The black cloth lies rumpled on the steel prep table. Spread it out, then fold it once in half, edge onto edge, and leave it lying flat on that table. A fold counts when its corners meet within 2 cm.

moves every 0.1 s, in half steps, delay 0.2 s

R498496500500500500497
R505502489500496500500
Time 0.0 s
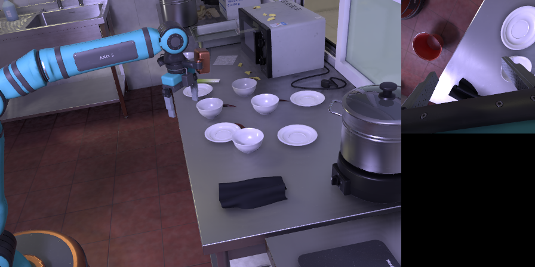C532 R470644527500600500560500580110

R516510469500488500495
R532522444500476500500
R545532420500468500494
R554538408500462498500
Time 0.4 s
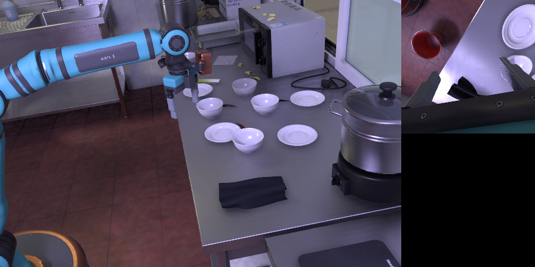C532 R472645523500600500555501583102

R558538403500460498495
R558538401500460498500
R560540401500460500495
R561540399500460500500
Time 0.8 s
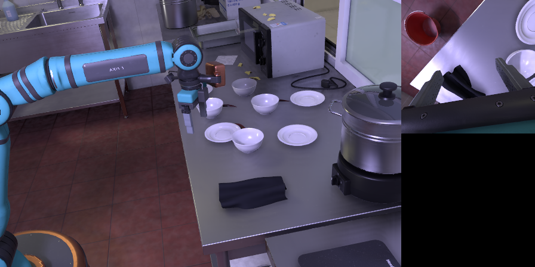C532 R483653507500600500534500594091

R561540399498458500494
R558538401499458498500
R558538403500460498500
R549532415500466498500
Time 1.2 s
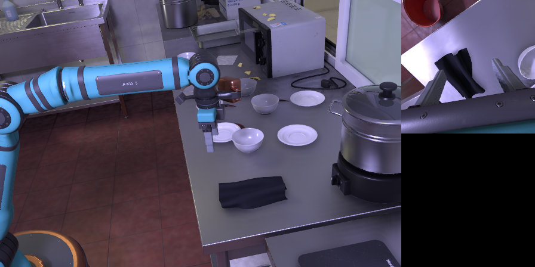C532 R493660490500600500510500599080

R539528431500472500500
R525514456498482500500
R511506478498492500497
R502498492500498500497
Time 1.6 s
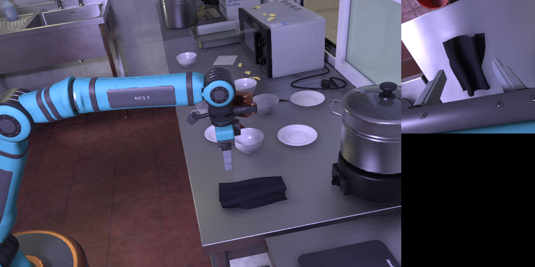C532 R501666477500600500492499600080

hold
R496496499500500500500
hold
hold
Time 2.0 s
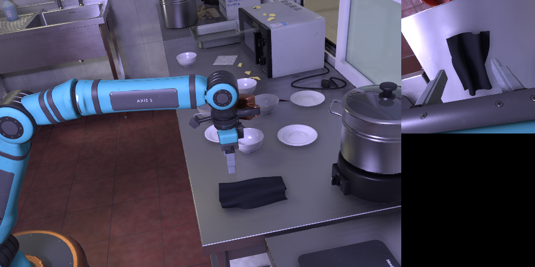C532 R502666476500600500491500600077

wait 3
R496494501
hold
R496494501
hold
hold
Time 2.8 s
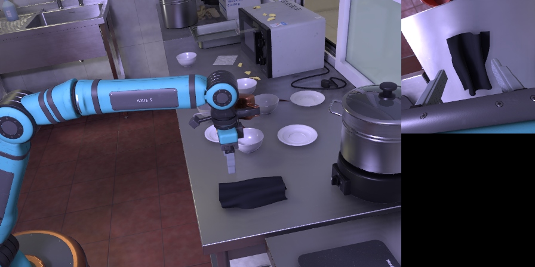C532 R501666476500600500491500600077

R511518490500500498460
R525542479500500498460
R545572465500502500460
R555588459500502500460
R555596459500502500466
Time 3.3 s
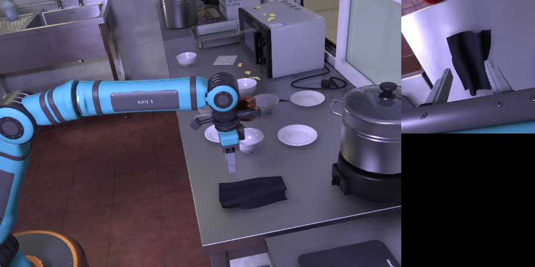C532 R504670474500600500491500600037

R546596463
R528588476
R513578487
R503560497
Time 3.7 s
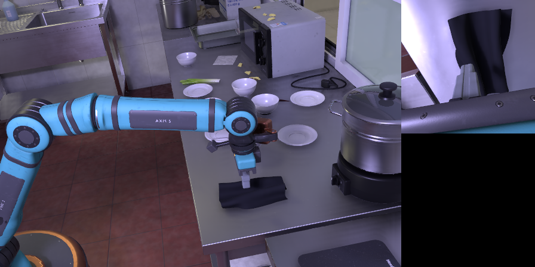C532 R513687468500600500492500600000

R498544500
R498524500
hold
hold
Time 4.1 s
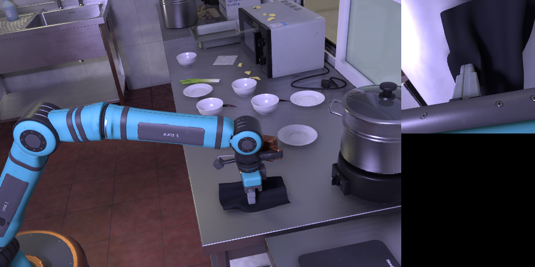C532 R515697467500600500492500600000

hold
hold
R498498481
R498498463
R501498445498502500500
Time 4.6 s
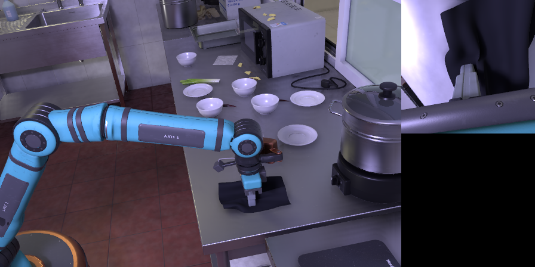C532 R515698466500600500492500600000

R500498438
R500498436
R500496438
R502496441
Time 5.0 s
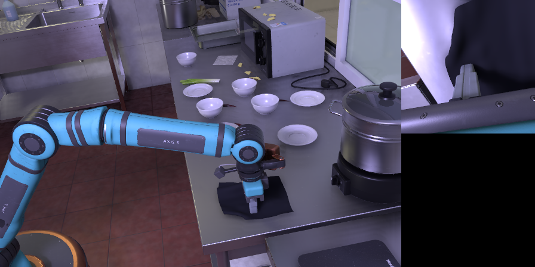C532 R515698457500600500493500600000

R501496451
R499496467
hold
hold
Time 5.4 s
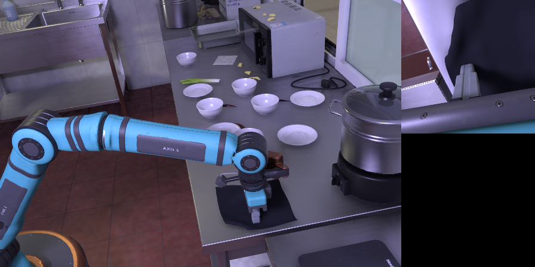C532 R515698448500600500493500600000

hold
hold
R511498513
R526498529
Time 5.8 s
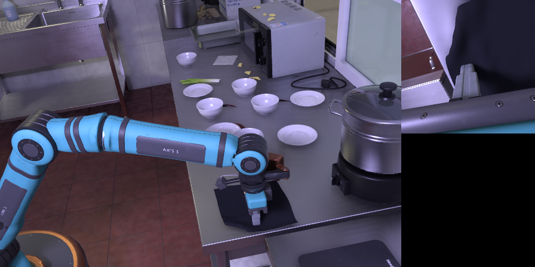C532 R515698447500600499493501600000

R539500542
R543500545
R541500543
R535500537
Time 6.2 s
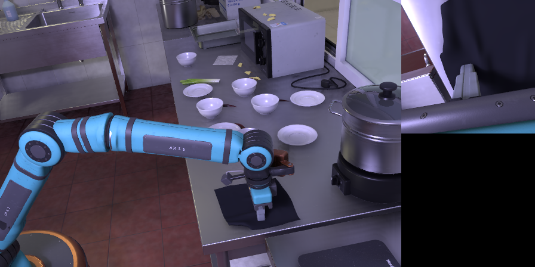C532 R521698453500600499493501600000

R523500524
R509500512
hold
hold
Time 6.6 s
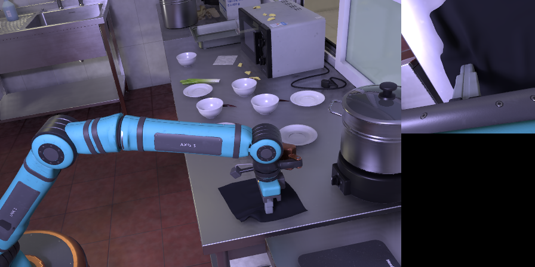C532 R526698458500600499493501600000

R498500500
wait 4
R497500495502494500500
R496500491502486500500
R495500486502482500500
